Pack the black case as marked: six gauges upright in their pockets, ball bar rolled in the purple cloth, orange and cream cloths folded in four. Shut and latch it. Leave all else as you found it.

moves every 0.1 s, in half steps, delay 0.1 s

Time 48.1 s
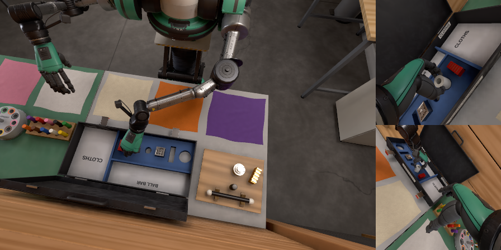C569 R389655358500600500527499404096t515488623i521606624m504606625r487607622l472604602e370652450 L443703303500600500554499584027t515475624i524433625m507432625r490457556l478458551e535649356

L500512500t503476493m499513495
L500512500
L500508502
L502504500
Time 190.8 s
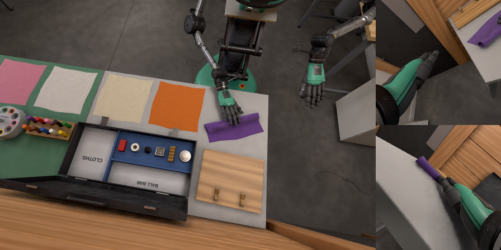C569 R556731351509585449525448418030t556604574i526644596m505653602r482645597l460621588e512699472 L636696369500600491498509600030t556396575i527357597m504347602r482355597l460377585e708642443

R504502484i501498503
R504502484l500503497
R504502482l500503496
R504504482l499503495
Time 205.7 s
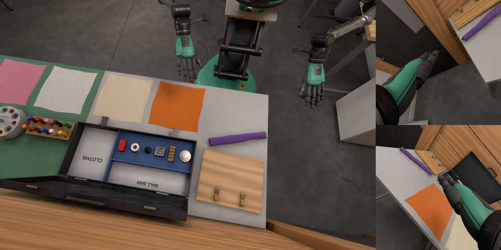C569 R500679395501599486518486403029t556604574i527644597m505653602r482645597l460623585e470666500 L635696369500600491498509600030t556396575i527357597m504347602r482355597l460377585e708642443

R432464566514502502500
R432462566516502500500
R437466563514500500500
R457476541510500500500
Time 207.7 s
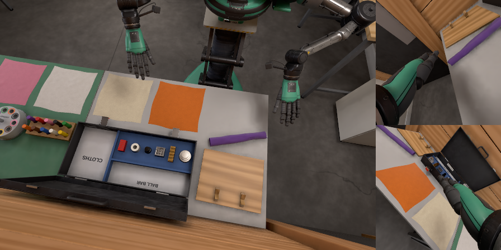C569 R448671387500600497517497401029t556604574i527644597m505653602r482645597l460623585e435667484 L598696345500600491499509600030t556396575i527357597m504347602r482355597l460377585e672642418

B546452498
B545453498
B543454498
B541458498
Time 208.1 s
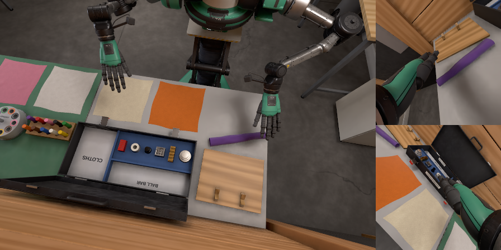C569 R426671373500600497516497401029t556604574i527644597m505653602r482645597l460623585e413667470 L575696330500600491500509600030t556396575i527357597m504347602r482355597l460377585e650642403

B537461499
B533466499
B528471499
L502498502500500500500 B523477499
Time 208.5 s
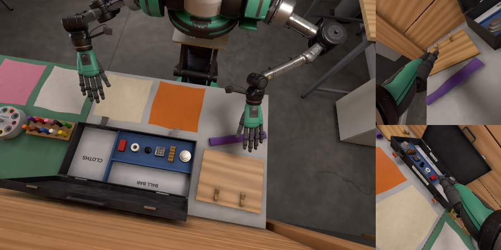C569 R409672363500600497516497401029t556604574i527644597m505653602r482645597l460623585e397667459 L558696318500600491500509600030t556396575i527357597m504347602r482355597l460377585e633642391

B517483499
L504498502 B510489499
hold
hold
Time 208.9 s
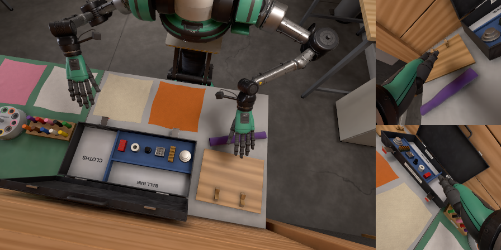C569 R402672359500600497516497401029t556604574i527644597m505653602r482645597l460623585e391667456 L552696314501600491500509600030t556396575i527357597m504347602r482355597l460377585e627642387

hold
hold
hold
hold
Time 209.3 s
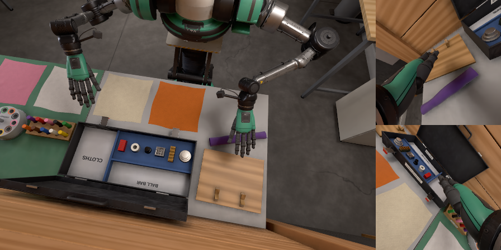C569 R403671360500600497516497401029t556604574i527644597m505653602r482645597l460623585e391667456 L553696315500600491500509600030t556396575i527357597m504347602r482355597l460377585e627642387

hold
hold
hold
hold
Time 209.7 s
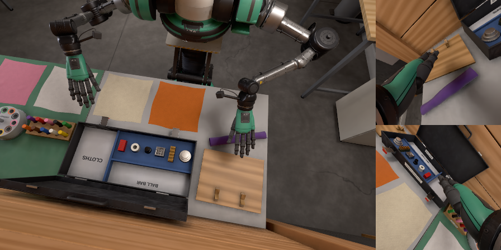C569 R403671360500600497516497401029t556604574i527644597m505653602r482645597l460623585e391667456 L553696315500600491500509600030t556396575i527357597m504347602r482355597l460377585e627642387

hold
Lt504502501i500502503m500501501
Lt520521512i498510511m500508507r501502503l500500501
Lt520550531i496521519m500520516r502512511l502503504
Lt495577544i495529521m500533518r504521518l505508509
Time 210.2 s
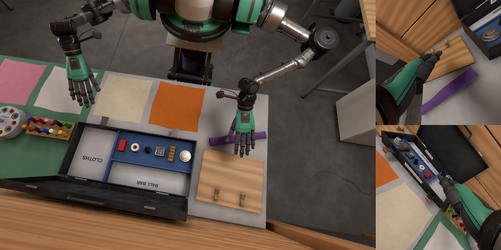C569 R403671360500600497516497401029t556604574i527644597m505653602r482645597l460623585e391667456 L553696315500600491500509600040t574417588i525367608m504356610r483359602l461378586e627642387

Lt451589537i497521514m500534514r504525517l509514513
Lt446566519i498517509m500525508r503525512l509515513
Lt459538502m500513503r502517507
Lt483516497r501509503l503505503
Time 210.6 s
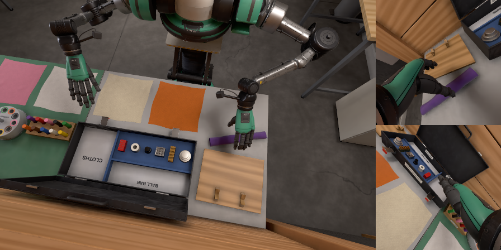C569 R403671360500600497516497401029t556604574i527644597m505653602r482645597l460623585e391667456 L553696315500600491500509600096t524506625i521393624m504392625r487390621l471394601e627642387

Lt492506498l501501501
Lt496499500i500502501
L504504500502498500500t498496501i500505501m500505500r500505500l501503502
L512512500504494500500t499496501i500506501m500506500r500506500l501504503
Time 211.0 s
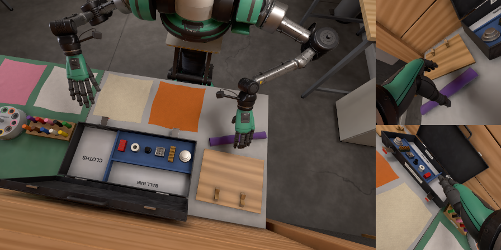C569 R403671360500600497516497401029t556604574i527644597m505653602r482645597l460623585e391667456 L553696315500600491500509600096t515509624i521397625m504395625r488395622l472396602e627642387

L518520500506492500500t500493500i500507500m500510500r500510500l501508504
L520522500506490500500i500506500m500505500r500505500
L518522498506490502500t500491500i500505500m499508500r500508500l500505502
L518520498504490502500t499494500i500506500r500505500l499504502
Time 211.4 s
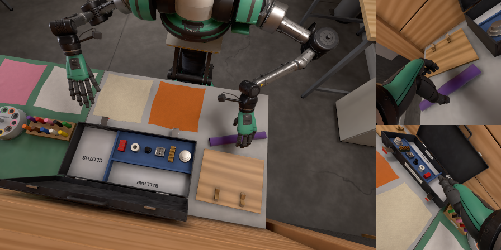C569 R403671360500600497516497401029t556604574i527644597m505653602r482645597l460623585e391667456 L556700315500600496493504600081t516501624i521405625m504404625r488404622l473407608e627642388

L518520500506492500500t499491500i500510500m500510500r500509500l499506502
L518520500506492500500t500494500i500506500m500505500r500505500l500505501
L516520500506492500500t500495500i500506500m500505500r500504500l500505500
L510516500t500495500i500505500m500505500r500505500l500503500
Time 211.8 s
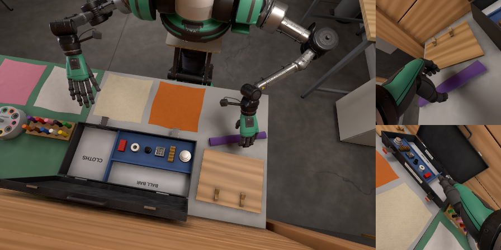C569 R403671360500600497516497401029t556604574i527644597m505653602r482645597l460623585e391667456 L560704315500600499488501599065t515493624i521414625m504413625r488412622l473414610e627643388

L506514500i500505500m500505500
L502512500500498500500t500499500i500501500m500501500r500505500l500501500
L500510500t501491500i500505500m500502500
L500510500500500500500t500498500i500501500
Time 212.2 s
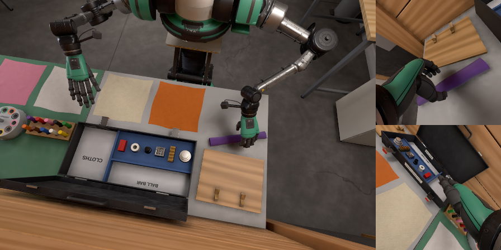C569 R403671360500600497516497401029t556604574i527644597m505653602r482645597l460623585e391667456 L561707315500600500486500599055t515488624i521419625m504417625r488418622l473416609e627643388

L500508500t500492500i500505500m500503500
Lt500503500i500498500m500501500
Lt500503500
hold
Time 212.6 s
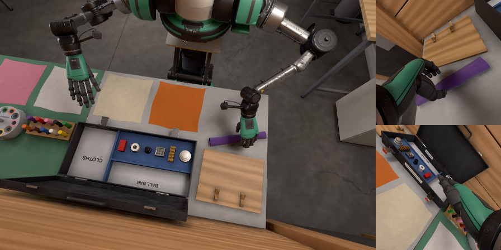C569 R403671360500600497516497401029t556604574i527644597m505653602r482645597l460623585e391667456 L561708315500600500486500599052t515486624i521420625m504419625r488418622l473416609e627644388

hold
L500500500
L500504502
L500510502
L498512504
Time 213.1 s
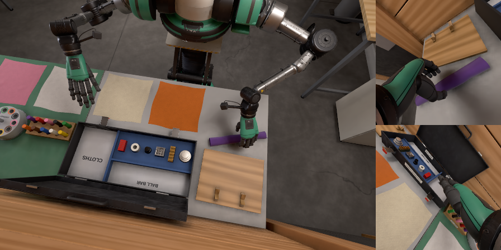C569 R403671360500600497516497401029t556604574i527644597m505653602r482645597l460623585e391667456 L561709315500600500486500599054t515488624i521419625m504419625r488418622l473416609e627644388

L498512502
L498510502
L500512502
L500512502
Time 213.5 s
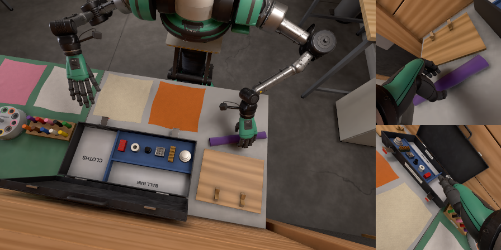C569 R403671359500600497516497401029t556604574i527644597m505653602r482645597l460623585e391667456 L560711316500600500486500599054t515488624i521419625m504419625r488418622l473416609e627645388

L500512500
L500512500
L502512500
L502512500
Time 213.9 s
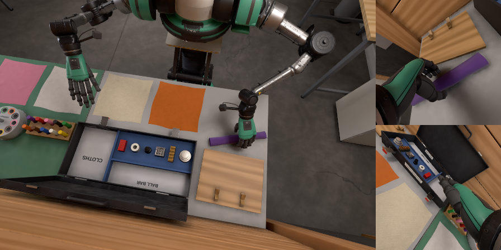C569 R403671359500600497516497401029t556604574i527644597m505653602r482645597l460623585e391667456 L560714316500600500486500599054t515488624i521419625m504419625r488418622l473416609e626645388

L500512500
L500510500
hold
hold
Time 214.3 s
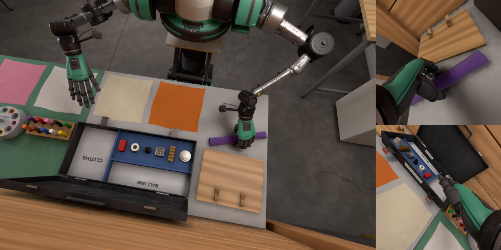C569 R403671359500600497516497401029t556604574i527644597m505653602r482645597l460623585e391667456 L560716316500600500486500599054t515488624i521419625m504419625r488418622l473416609e626646387

hold
Lt500495500i500504500m500505500r500504500l500504500
Li500505500r500505500
Lt500495500i500505500m500505500r500505500l500504500
Lt500496500i500505500m500505500r500505500l500504500
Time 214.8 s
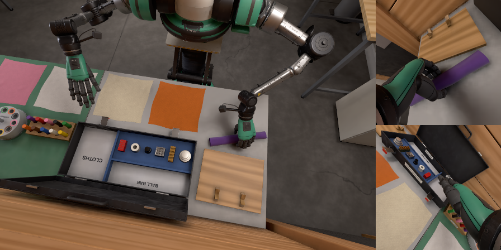C569 R403671360500600497516497401029t556604574i527644597m505653602r482645597l460623585e391667456 L560716316500600500486500599045t515483624i521423625m504424625r488423622l472420609e626646387

Lt500496500i500505500m500505500r500505500l500504500
Lt500496500i500505500m500505500r500505500l500504500
Lt500496500i500505500m500505500r500505500l500504500
Lt500496500i500505500m500505500r500505500l500504500
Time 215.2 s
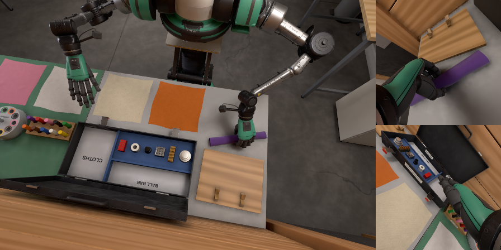C569 R403671360500600497516497401029t556604574i527644597m505653602r482645597l460623585e391667456 L560716316500600500486500599034t515478624i521430625m504430625r488429622l472426609e626646387

Lt500496500i500505500m500505500r500505500l500505500
Lt500495500i500505500m500505500r500506500l500505500
Lt500495500i500505500m500505500r500506500l500505500
Lt500495500i500505500m500505500r500506500l500505500
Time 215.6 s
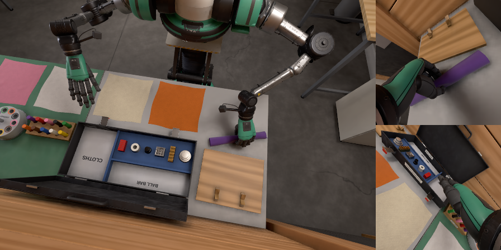C569 R403671360500600497516497401029t556604574i527644597m505653602r482645597l460623585e391667456 L560716316500600500486500599022t515473625i521436625m504436625r488436622l472432609e626646387

Lt500495500i500505500m500505500r500506500l500505500
Lt500494500i500505500m500506500r500506500l500506500
Lt500493499i500506499m500506499r500506499l500506500
L500502502t500497499i500507500m500507499r500507499l500506500
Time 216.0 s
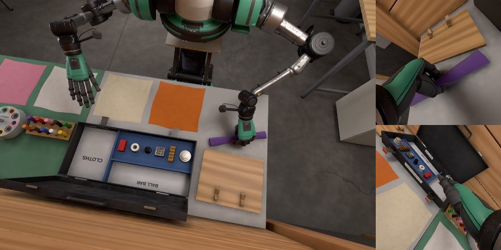C569 R403671360500600497516497401029t556604574i527644597m505653602r482645597l460623585e391667456 L560716315500600500486500599019t515474626i521440626m504440626r488442623l472439609e626646387

Lm500507499r500507499l501506500
Li500508499m500507499r500507499l501506500
Li500509499m500507499r500507499l500506500
Li500509498m500508499r500507499l500506500
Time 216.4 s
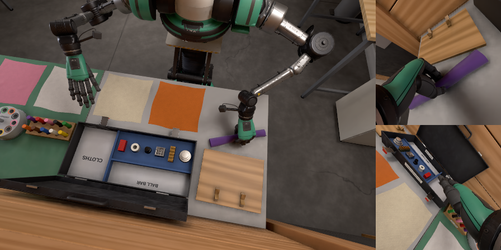C569 R403671360500600497516497401029t556604574i527644597m505653602r482645597l460623585e391667456 L560716316500600500486500599018t516478626i521445627m504446627r487448622l472447610e626646387

Li500503499m500508499
Lt500483497i499508498m501504498
Lt501471493i499513495m501506496
L500502500t502463488i498518493m501509494
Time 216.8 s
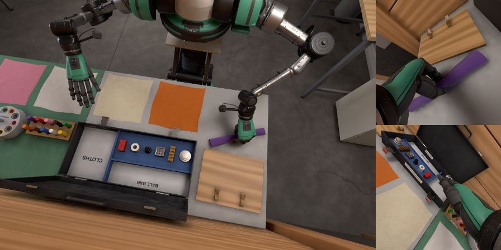C569 R403671360500600497516497401029t556604574i527644597m505653602r482645597l460623585e391667456 L560716316500600500486500599017t516479626i521446627m504448627r486450623l472451610e626646387

Lt502463488r502506497
Lt502463488
Li501520492m502511495
Li501521492r501504498
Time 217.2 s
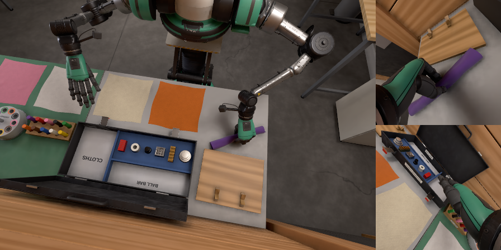C569 R403671360500600497516497401029t556604574i527644597m505653602r482645597l460623585e391667456 L560716316500600500487500599016t517477626i517445627m502447627r487451622l472451610e626646387

Lt501463488
Lt501463488m502511495
hold
Lt499461488m501511495
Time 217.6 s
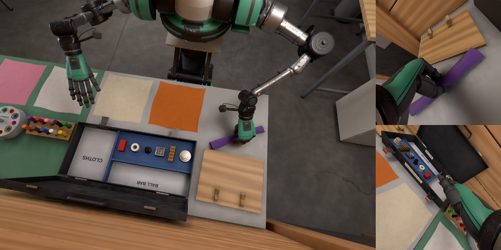C569 R403671360500600497516497401029t556604574i527644597m505653602r482645597l460623585e391667456 L560716316500600500486500599016t519479626i524447627m504449626r488453621l472451610e626646387

Lt499461487m501511495
Lt499460487i495520492
Lm502511495
L500500500
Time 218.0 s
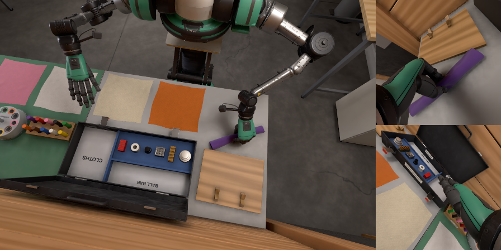C569 R403671360500600497516497401029t556604574i527644597m505653602r482645597l460623585e391667456 L560716316500600500486500599016t518479626i522447626m503449627r488453621l472451610e626646387

L500498500
L500494500
L500488500
L500484500
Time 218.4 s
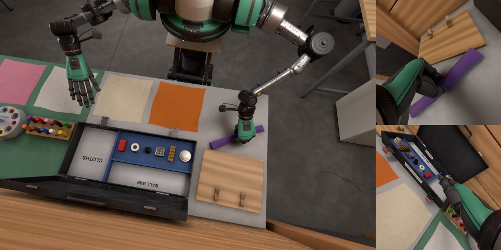C569 R403671359500600497516497401029t556604574i527644597m505653602r482645597l460623585e391667456 L560715316500600500486500599016t518478626i522446627m501449627r488453621l472451610e626646387

L500482500
L500480500
L500476500
L500472500
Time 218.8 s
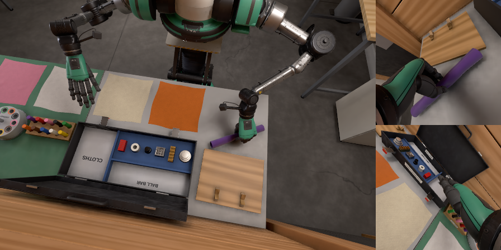C569 R403671359500600497516497401029t556604574i527644597m505653602r482645597l460623585e391667456 L560711316500600500486500599015t518478626i522446627m501449627r488453621l472451610e627645388

L500470500
L500470502
L500468500
L500468500
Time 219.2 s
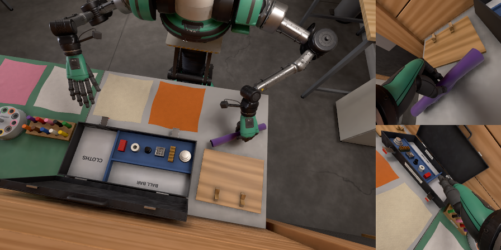C569 R403671359500600497516497401029t556604574i527644597m505653602r482645597l460623585e391667456 L560705316500600500486500599015t518478626i522446627m501449627r488453621l472451610e627643389

L500468500
L500478502
hold
hold
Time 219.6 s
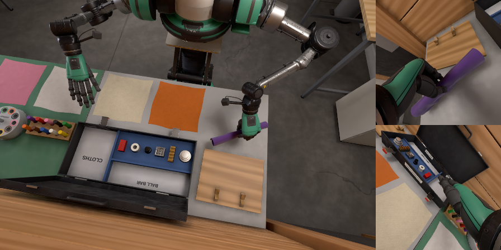C569 R403671360500600497516497401029t556604574i527644597m505653602r482645597l460623585e391667456 L560701316500600500486500599015t518478626i522446627m501449627r488453621l472451610e628642389

hold
hold
hold
hold
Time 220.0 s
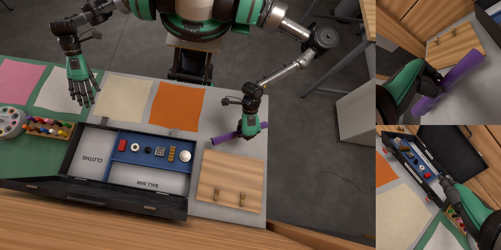C569 R403671359500600497516497401029t556604574i527644597m505653602r482645597l460623585e391667456 L560701316500600500486500599015t518478626i522446627m501449627r488453621l472451610e628642389

hold
hold
hold
hold
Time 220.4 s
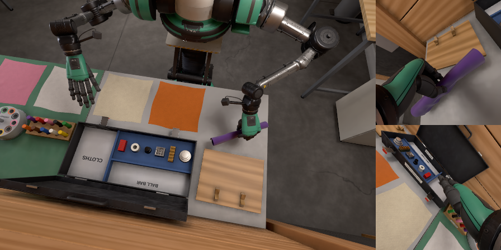C569 R403671359500600497516497401029t556604574i527644597m505653602r482645597l460623585e391667456 L560701316500600500486500599015t518478626i522446627m501449627r488453621l472451610e628642389

hold
L494476498
L486456496
L474450489500504500500
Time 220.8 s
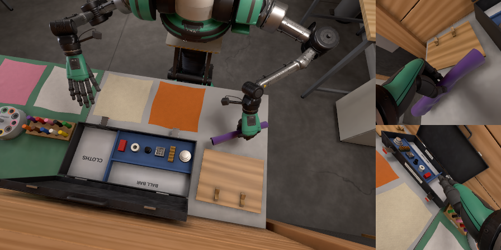C569 R403671359500600497516497401029t556604574i527644597m505653602r482645597l460623585e391667456 L559697315500600500486500599015t518478626i522446627m501449627r488453621l472451610e627642388

L462462485500506500500e485496470
L450476479498512500500e473506459
L441488475498516500500e469510455
L435496473498518500500
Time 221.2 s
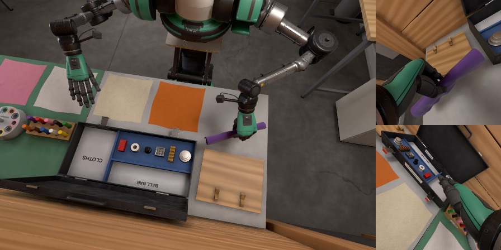C569 R403671359500600497516497401029t556604574i527644597m505653602r482645597l460623585e391667456 L550692312500600499494501600015t518478626i522446627m501449627r488453621l472451610e623643381

L433494470498518500500
L435494473498518500500
L437494473498518500500
L435494473498518500500
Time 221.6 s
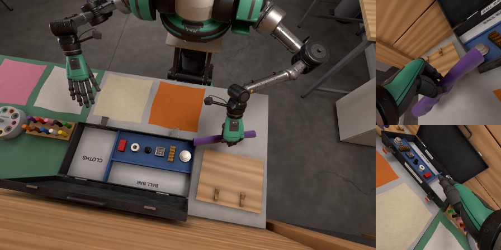C569 R403671359500600497516497401029t556604574i527644597m505653602r482645597l460623585e391667456 L536691306500600499506501600015t518478626i522446627m501449628r488454621l472451610e615646372

L435494471496518500500
L435496471496518502500
L435496473498518502500
L435494473498518500500e455500467
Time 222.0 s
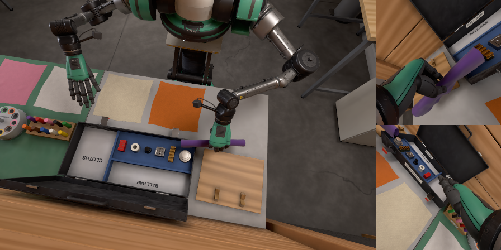C569 R403671359500600497516497401029t556604574i527644597m505653602r482645597l460623585e391667456 L523691300499600497519503598015t518478626i522446627m501449628r488454621l472451610e605648365

L435492473498518500500e455496469
L435494473496518500500
L439496475498518502500
L460498483498512500500
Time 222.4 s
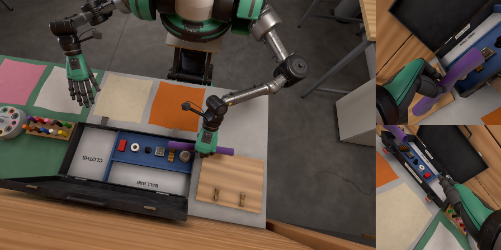C569 R403671359500600497516497401029t556604574i527644597m505653602r482645597l460623585e391667456 L510690295499600496531504595015t518478626i522446627m501449628r488454621l472451610e595648358

hold
hold
hold
hold
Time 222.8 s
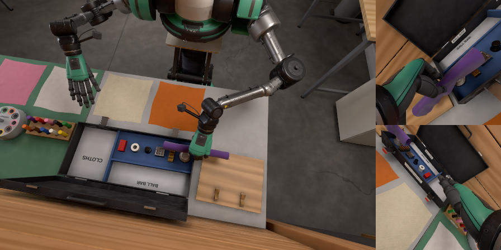C569 R403671359500600497516497401029t556604574i527644597m505653602r482645597l460623585e391667456 L508690294499600495533505594015t518478626i522446627m501449628r488454621l472451610e594648358

hold
hold
hold
hold
